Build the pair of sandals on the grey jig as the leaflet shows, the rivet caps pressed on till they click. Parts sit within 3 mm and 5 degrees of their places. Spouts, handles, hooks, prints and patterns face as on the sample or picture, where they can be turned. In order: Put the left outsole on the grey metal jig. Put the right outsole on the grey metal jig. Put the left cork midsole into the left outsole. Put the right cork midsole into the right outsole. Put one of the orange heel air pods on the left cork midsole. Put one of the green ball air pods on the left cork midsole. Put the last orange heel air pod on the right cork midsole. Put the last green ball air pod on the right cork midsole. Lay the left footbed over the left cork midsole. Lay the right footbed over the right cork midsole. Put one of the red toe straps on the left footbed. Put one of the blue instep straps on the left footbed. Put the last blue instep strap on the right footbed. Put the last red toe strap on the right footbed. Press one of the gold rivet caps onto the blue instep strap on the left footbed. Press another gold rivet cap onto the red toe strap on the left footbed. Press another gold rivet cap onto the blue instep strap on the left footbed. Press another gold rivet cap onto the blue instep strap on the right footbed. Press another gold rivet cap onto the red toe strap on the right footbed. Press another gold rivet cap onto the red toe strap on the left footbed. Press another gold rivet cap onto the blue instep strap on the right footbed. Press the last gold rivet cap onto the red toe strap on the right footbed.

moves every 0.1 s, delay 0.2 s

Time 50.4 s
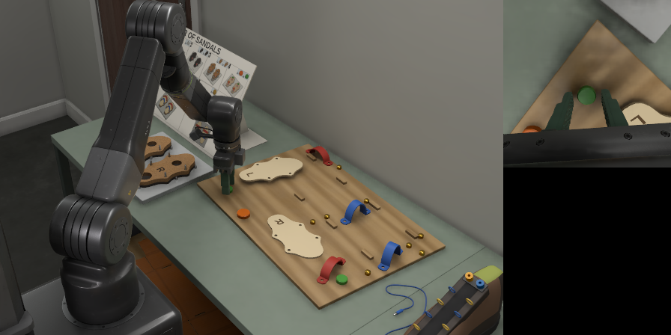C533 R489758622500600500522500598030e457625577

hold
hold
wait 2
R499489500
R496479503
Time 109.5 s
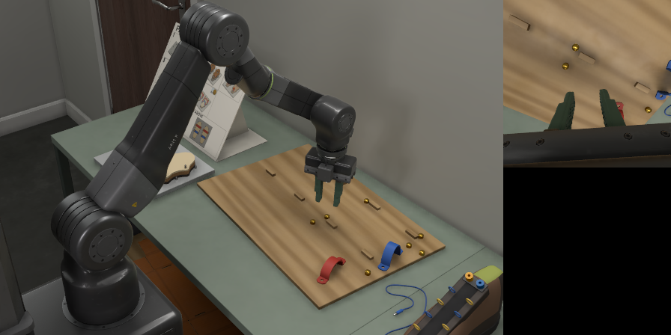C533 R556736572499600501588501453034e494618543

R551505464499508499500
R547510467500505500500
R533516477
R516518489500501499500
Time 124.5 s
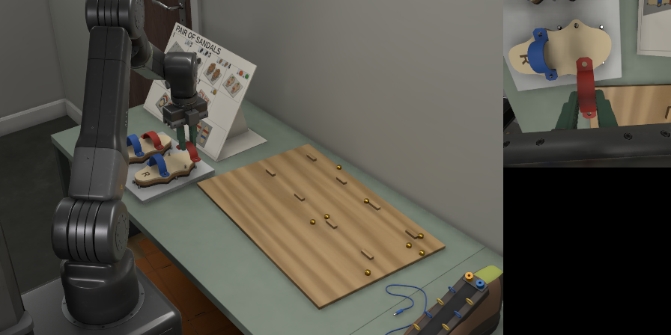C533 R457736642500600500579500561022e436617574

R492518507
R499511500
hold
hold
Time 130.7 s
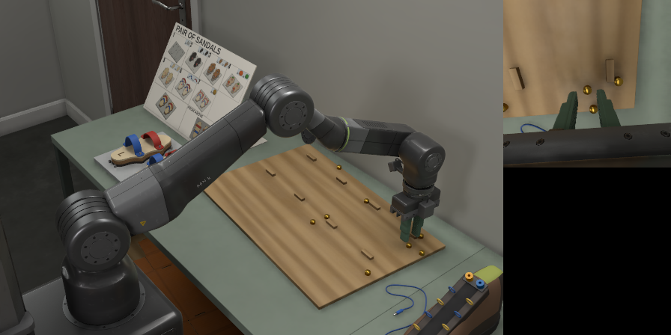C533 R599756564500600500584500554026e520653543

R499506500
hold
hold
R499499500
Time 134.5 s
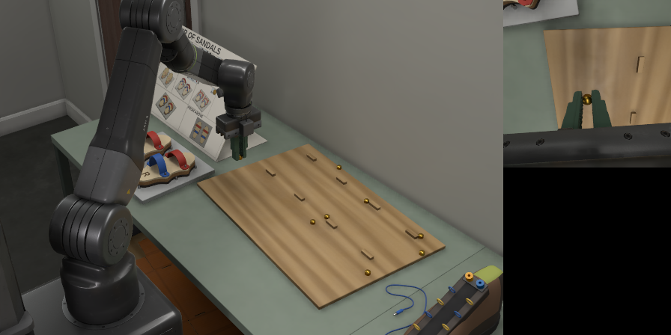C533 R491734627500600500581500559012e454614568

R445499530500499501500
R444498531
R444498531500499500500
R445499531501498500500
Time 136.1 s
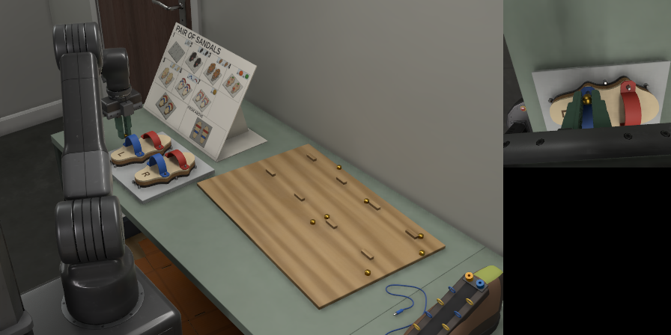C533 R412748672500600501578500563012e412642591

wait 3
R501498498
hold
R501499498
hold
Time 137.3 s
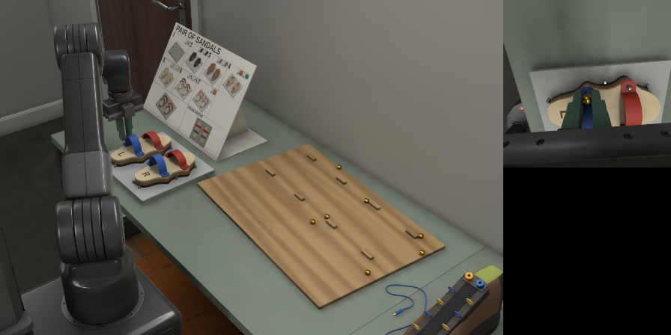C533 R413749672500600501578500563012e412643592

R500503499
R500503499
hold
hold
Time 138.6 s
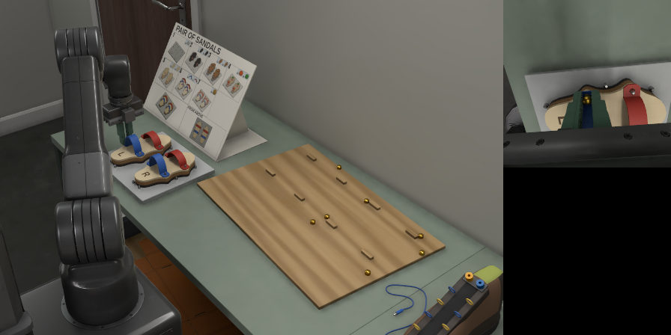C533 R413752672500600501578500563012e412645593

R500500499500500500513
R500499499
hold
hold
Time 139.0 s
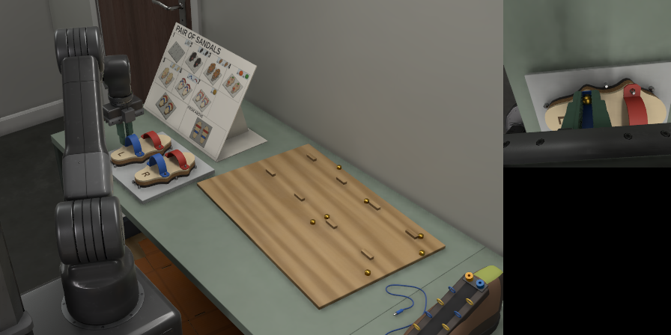C533 R413752672500600500578500563012e412644593

R500496499
R500484499
R503471498
R514466493
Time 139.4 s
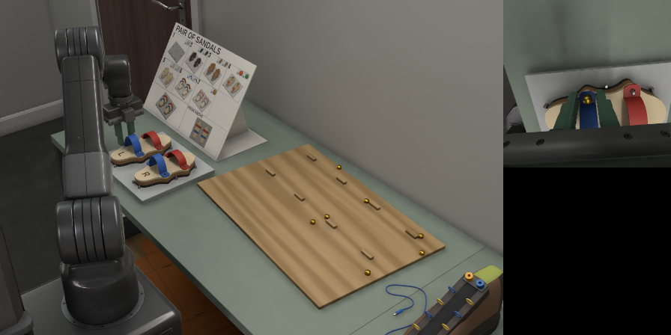C533 R413751672500600500578500563025e412643592

R528469488
R544478482500499500500
R556489478
R561496476500499500500
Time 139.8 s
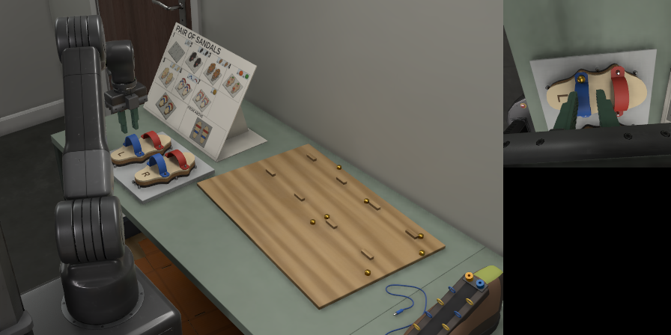C533 R424737667500600501578500563025e419632586

R561499476
R561499476500498500500
R561499476
R561499475499498500500
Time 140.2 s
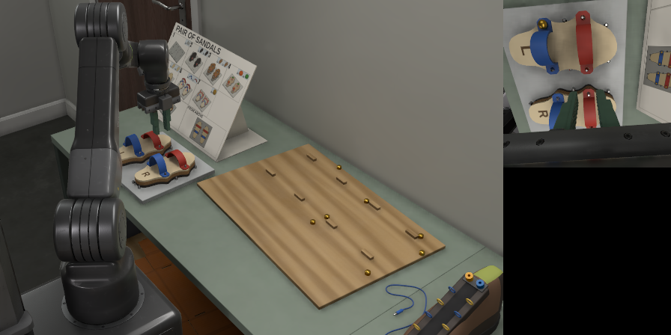C533 R448736659499600501577500564025e433626582

R561500475499498499500
R561500476500498499500
R560499476500498500500
R560499476500498500500
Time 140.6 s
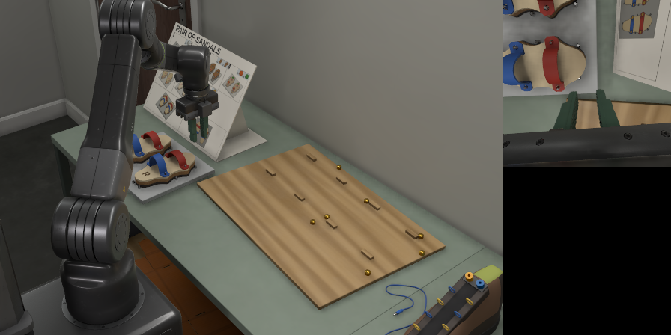C533 R475736649500600500575500566025e448623579

R561499476500498499500
R561499475500498499500
R561499475
R561500476500498500500
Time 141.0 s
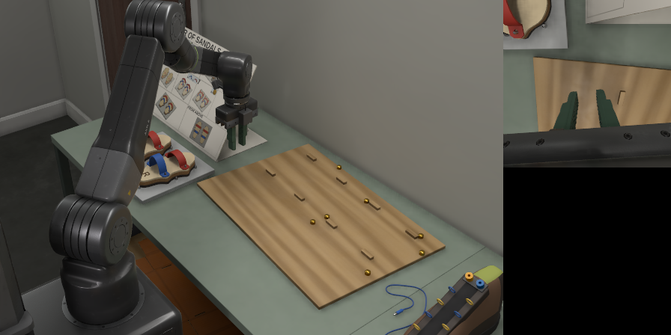C533 R502736639499600500573500569025e462624575

R561500476
R560499476500498499500
R560499475500498499500
R561500476
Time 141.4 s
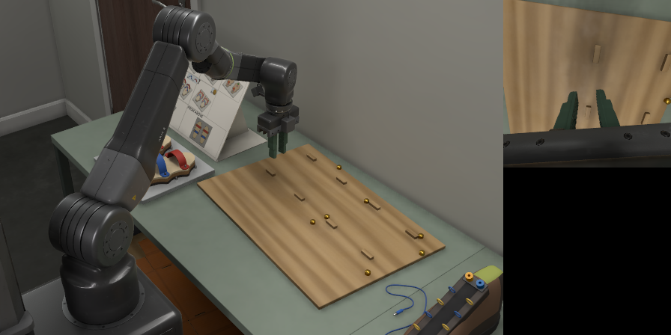C533 R532737627499600500570501571025e477628571

R561502476500498500500
R560505476
R559509476500499499500
R555518478500499499500
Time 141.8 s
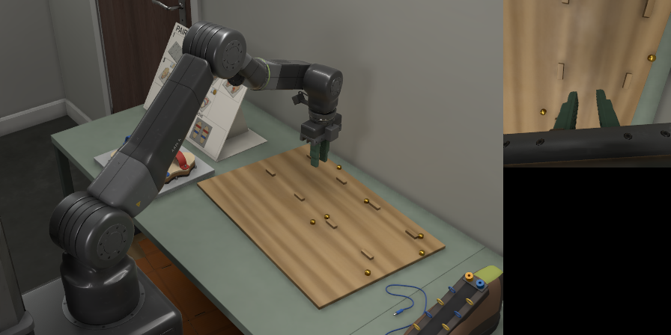C533 R556737618499600500569501573025e493638567

R548526481
R531529488
R513525494
R502514498
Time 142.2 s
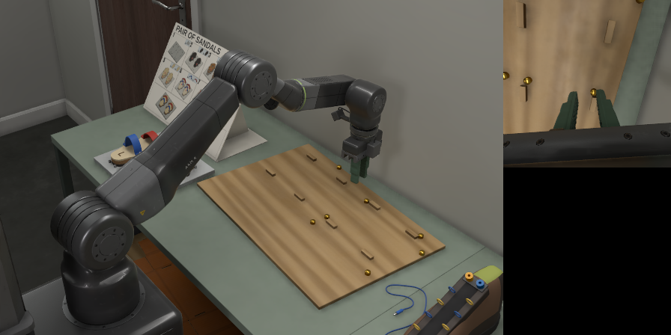C533 R579748609499600500568501573025e506654565

hold
hold
hold
hold
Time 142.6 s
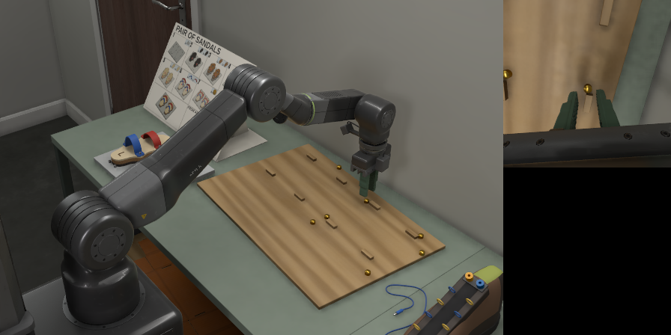C533 R580752609500600500568500573025e507656565

hold
R499499500
R498499501
hold
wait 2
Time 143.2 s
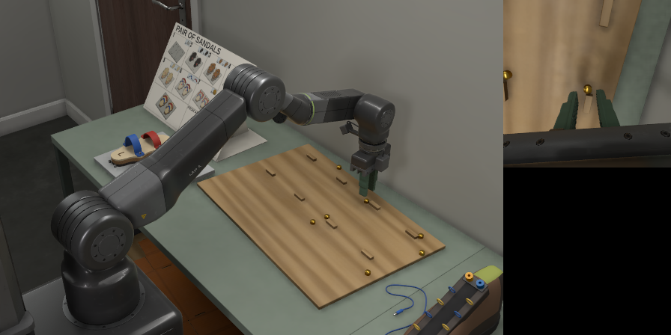C533 R580752609500600500568500573025e506656566

R500509499
R500518499
R499518499501499500500
R499511500501499500475
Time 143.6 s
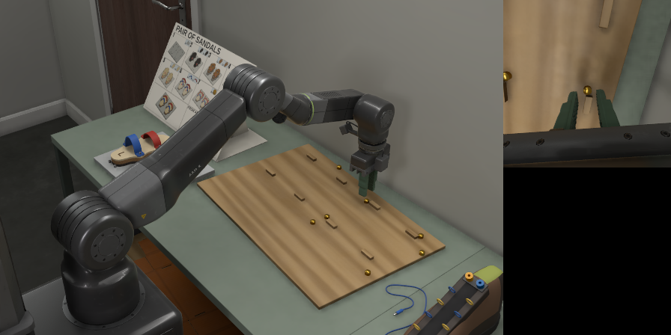C533 R580756609500600500568500573025e507659566

R499505499
R499502499
hold
hold
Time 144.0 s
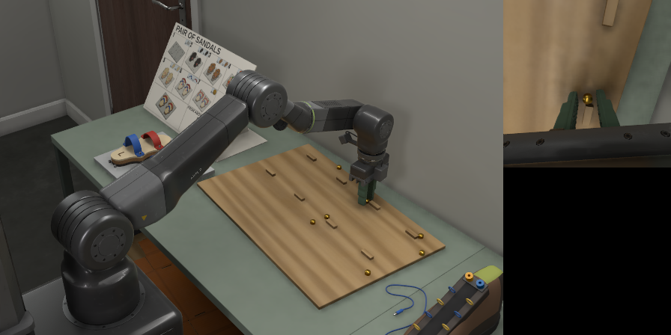C533 R580760609500600501567500574012e508660566

hold
hold
R499489500
R495478502
R481471508
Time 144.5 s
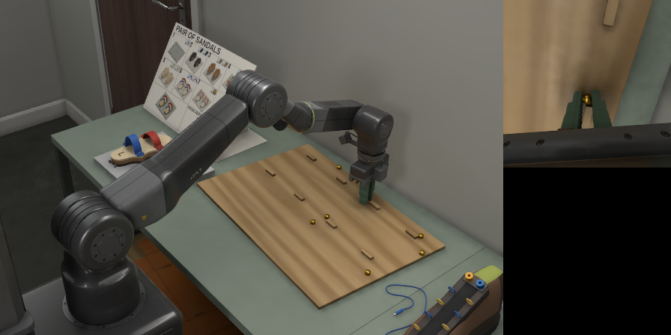C533 R580758609500600501567500574012e507659566

R465470515500501500500
R453475521
R447484525500501500500
R444492526500501500500
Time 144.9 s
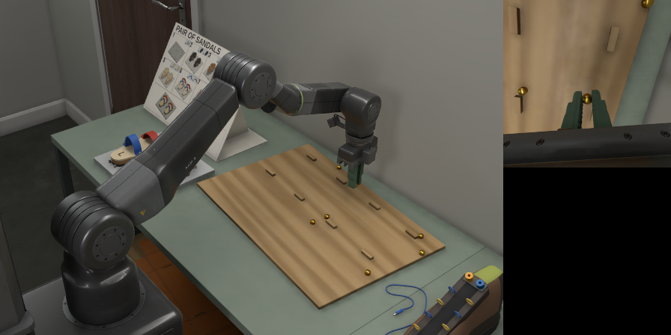C533 R563746617500600501568499573012e498646568

R443495526500502500500
R443496526
R444496525500502501500
R444497525500502501500
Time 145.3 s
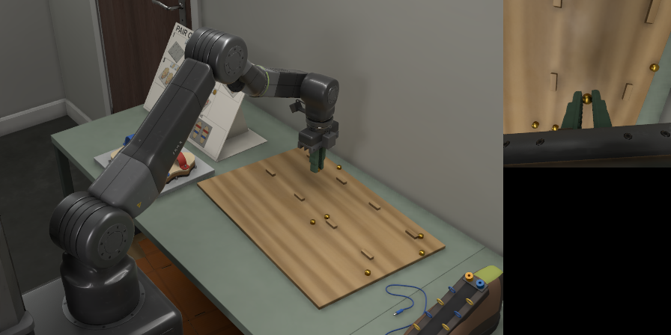C533 R542744627500600500569499572012e484636573

R444497525500502500500
R444497526500502500500
R444497526
R443497525500502501500
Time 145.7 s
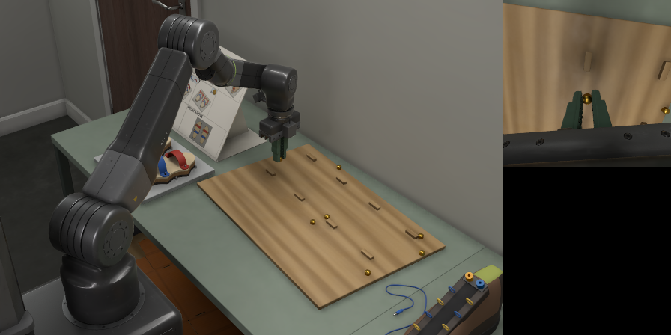C533 R517743639500600500572500570012e469632578

R444496525
R444496525501502500500
R444497525501502500500
R444497525500502501500
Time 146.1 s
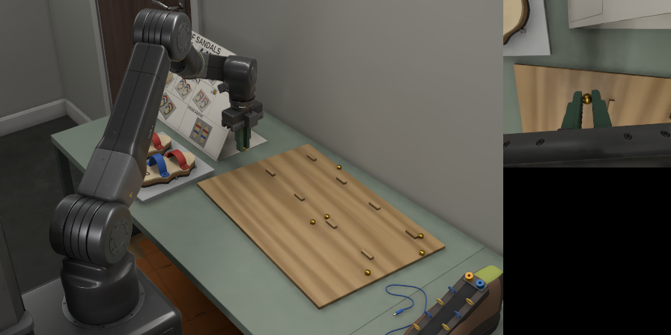C533 R489742652500600501574499567012e456631583

R444497525500502501500
R444497526
R444497525500502500500
R444497525
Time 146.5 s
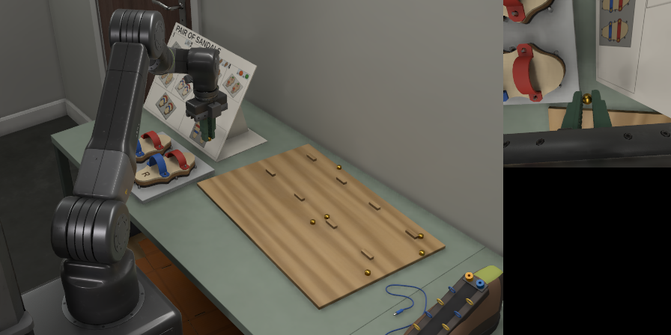C533 R468741662500600500575500566012e442633587

R444496525501502500500
R444497525
R445498525500501501500
R449505523
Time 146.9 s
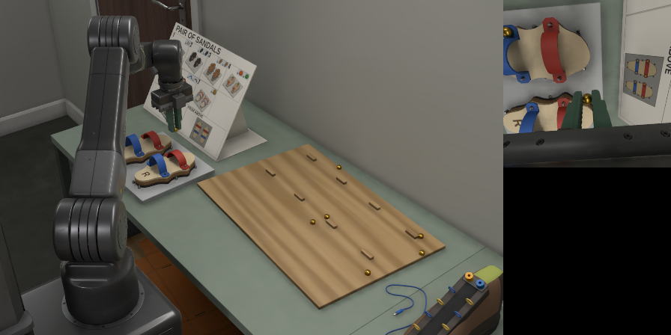C533 R440740675500600500577500563012e428639591

R456511519
R473516511501500500500
R489517504
R499511500
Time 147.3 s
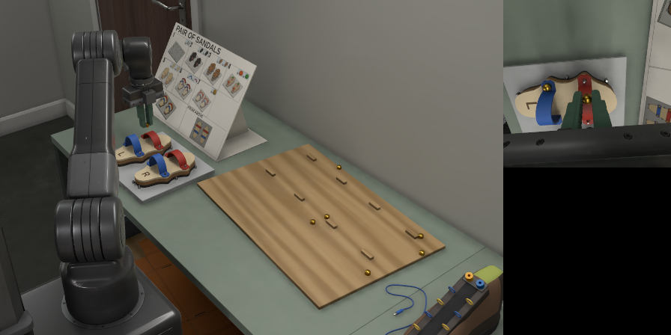C533 R424746682500600500578500563012e419650596

hold
R500499498
hold
hold
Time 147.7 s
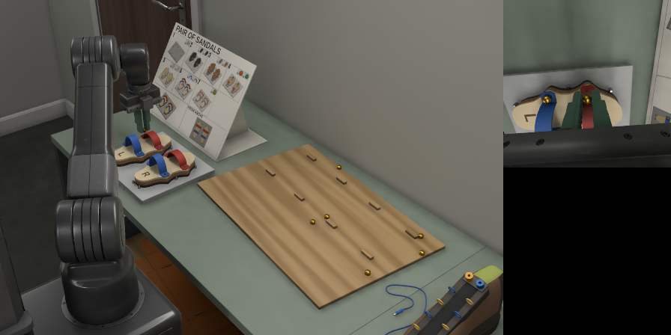C533 R424748682500600500578500563012e419651597

hold
hold
R501498498
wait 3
R499502500
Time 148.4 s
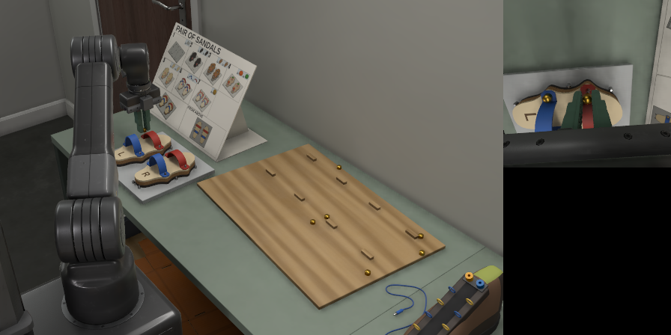C533 R425748682500600500578500563012e419651597

R499505500500501500500
R499506500
R500505499
R500506499
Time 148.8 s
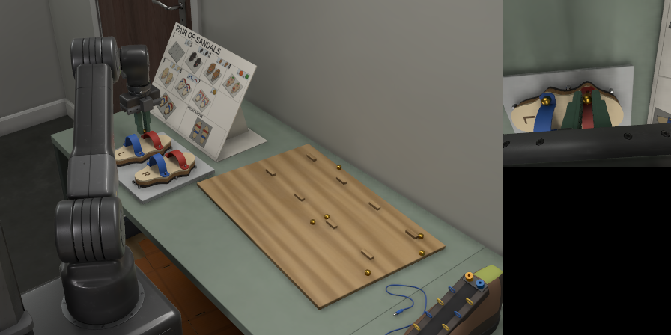C533 R424750682500600500578500562012e418653598

R500507499
R500509499
R500509499
R500510498
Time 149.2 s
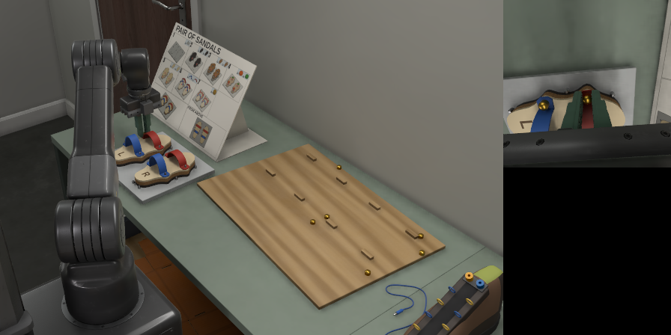C533 R424752682500600501578500562012e418654598

hold
hold
R500504498
R500499498499500500513
R500498498
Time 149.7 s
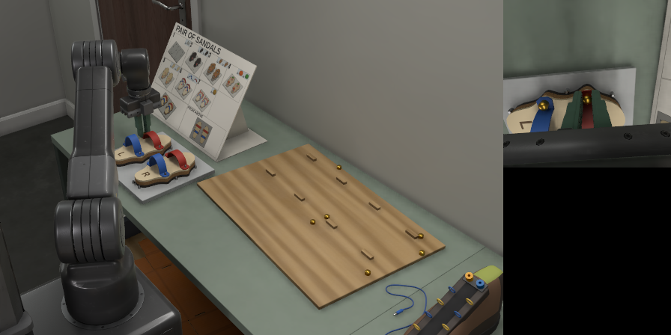C533 R424752682500600501578500562012e418654598

hold
hold
hold
hold
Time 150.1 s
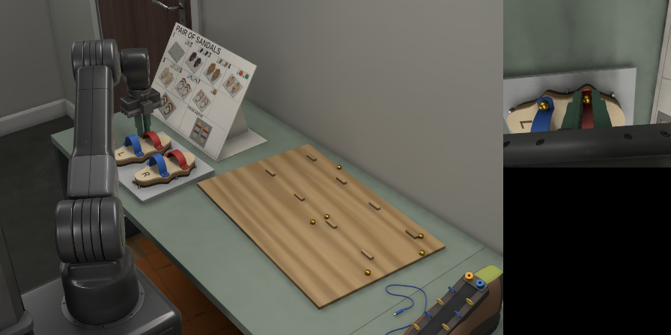C533 R424752682500600500578500562012e418654598

hold
hold
hold
hold
R500497499
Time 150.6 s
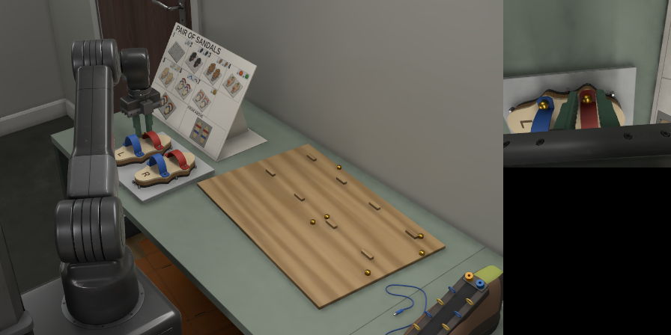C533 R424751682500600500578500562025e418654598

R501486498
R505475495
R519473485
R535478474
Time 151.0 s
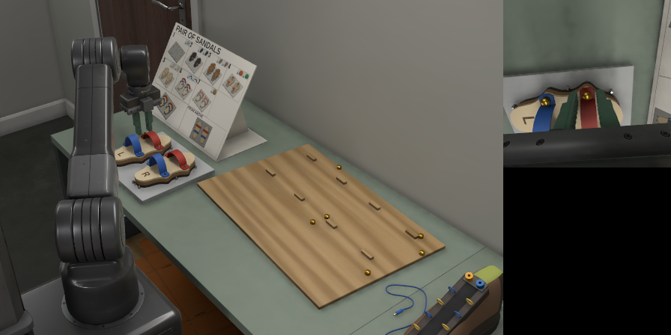C533 R426745681500600500578500562025e419650597

R547486467
R550494464
R552498463
R552499462500501500500
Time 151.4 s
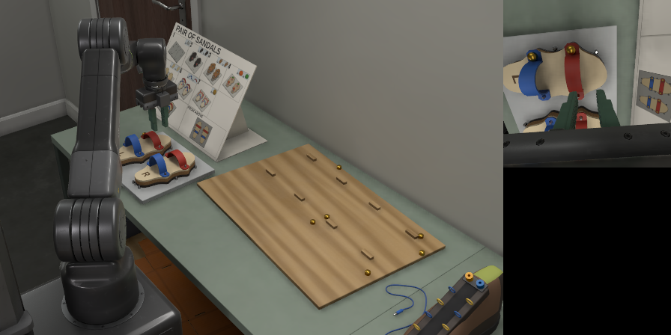C533 R447740667500600500578500562025e429636589

R552499462
R552499462500501500500
R552499462
R552499462500501499500
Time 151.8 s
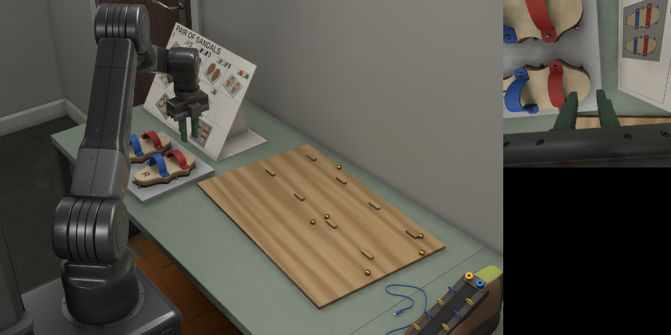C533 R467740653499600501579500561025e442626582

R552499463500502499500
R552500463
R552499463
R552499462500501500500
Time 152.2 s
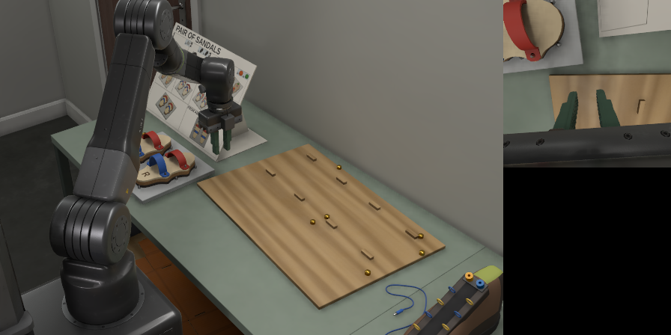C533 R490740637500600501580500560025e454622575

R552499462
R552499463500501499500
R551500463499501499500
R551500462499502500500
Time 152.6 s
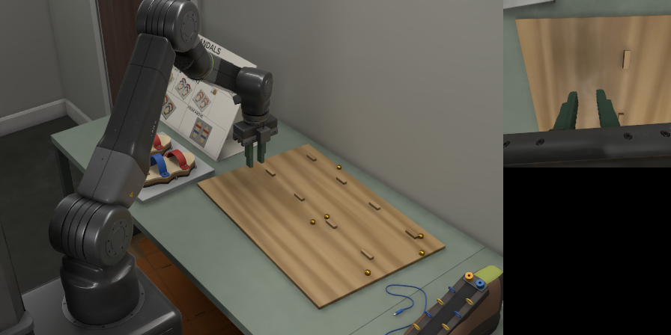C533 R513740621499600501581500559025e467620568

R552499462
R552499463
R552499463500501499500
R552500462
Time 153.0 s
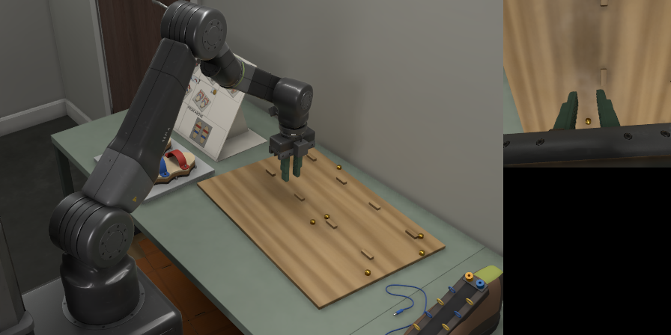C533 R539740603499600500582501557025e481621561

R552500463500501499500
R552500463500502500500
R551499463
R551499463500501499500
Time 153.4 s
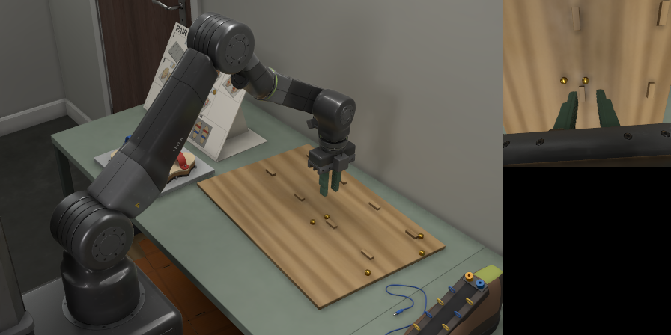C533 R559741589499600500583501556025e494626554

R551500463500501499500
R552500463
R552502464500501500500
R550505464
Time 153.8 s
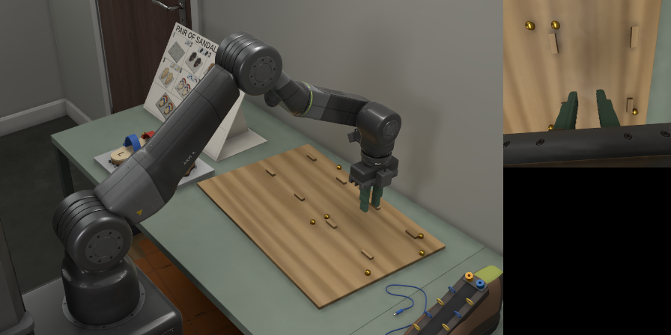C533 R582741573499600500584500555025e507634546

R548512465
R543519469
R528523480
R512521491
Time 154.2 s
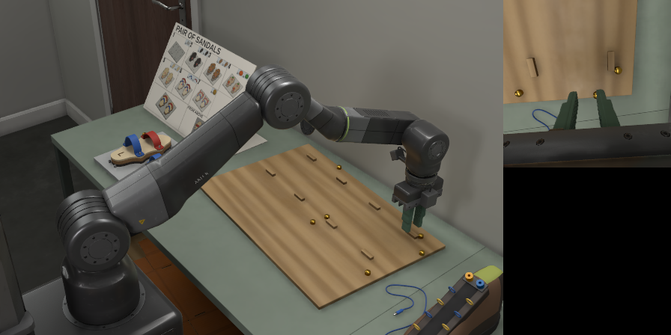C533 R603746558499600500584501554025e521650539

R502512498
hold
R499499500500501499500
hold
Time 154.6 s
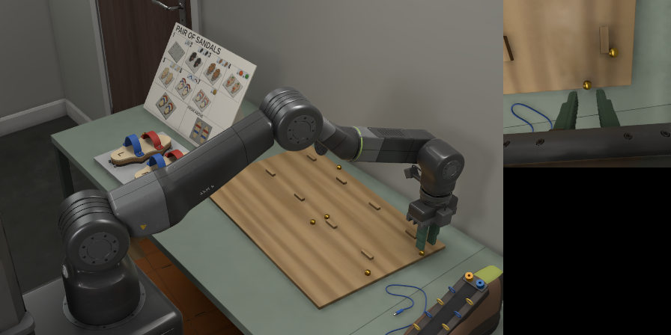C533 R607752556499600500584501554025e524656538

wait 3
R498499501
R497499502
hold
hold
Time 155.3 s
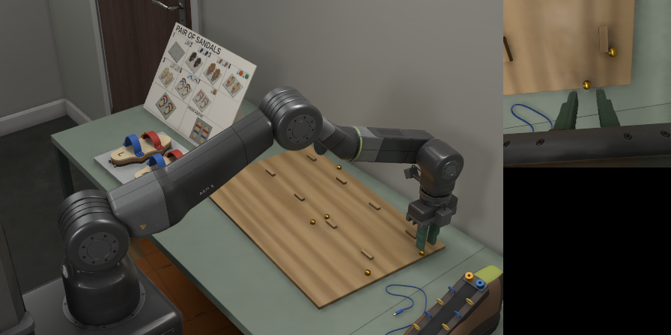C533 R607752556500600500585500553025e524656538

R499499500
hold
R499504500
R499512501
R499517501
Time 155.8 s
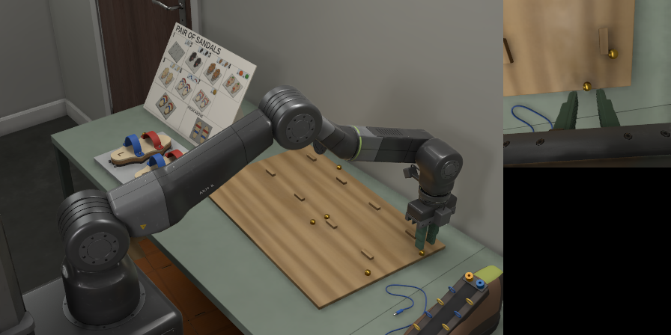C533 R607752556500600500585500553025e524656538

R499514501
R499508500500499499475
R498504500
hold
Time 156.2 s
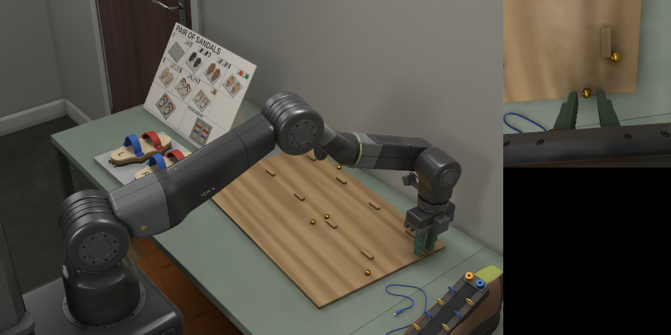C533 R607759557500600500584500553025e525659539

R499500500
hold
hold
hold
hold
